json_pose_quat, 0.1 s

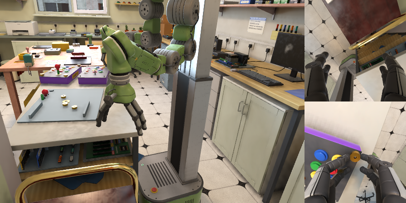R 288 -587 73, -2 14 -99, -99 -11 0, 23, tips 18 -19 147, 18 20 147, -18 19 147, -18 -19 147. L 417 462 139, 0 0 -100, 79 -62 0, 126, tips 18 74 147, 18 -74 147, -18 -74 147, -18 74 147. Base. Camera 536 1050 494, -33 -85 -41, -94 34 3
{"right": {"position": [0.288, -0.587, 0.073], "rotation": [0.046, -0.743, 0.666, 0.054], "gripper": 0.023, "thumb": [0.018, -0.019, 0.147], "index": [0.018, 0.020, 0.147], "middle": [-0.018, 0.019, 0.147], "ring": [-0.018, -0.019, 0.147]}, "left": {"position": [0.417, 0.462, 0.139], "rotation": [0.000, -0.899, -0.438, 0.001], "gripper": 0.126, "thumb": [0.018, 0.074, 0.147], "index": [0.018, -0.074, 0.147], "middle": [-0.018, -0.074, 0.147], "ring": [-0.018, 0.074, 0.147]}, "base": [0.000, 0.000, 0.000]}

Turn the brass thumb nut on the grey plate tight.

{"right": {"position": [0.287, -0.587, 0.072], "rotation": [0.046, -0.743, 0.665, 0.054], "gripper": 0.005, "thumb": [0.018, 0.007, 0.133], "index": [0.018, -0.018, 0.125], "middle": [-0.018, -0.017, 0.126], "ring": [-0.018, 0.017, 0.126]}, "left": {"rotation": [-0.001, -0.899, -0.438, 0.001]}}
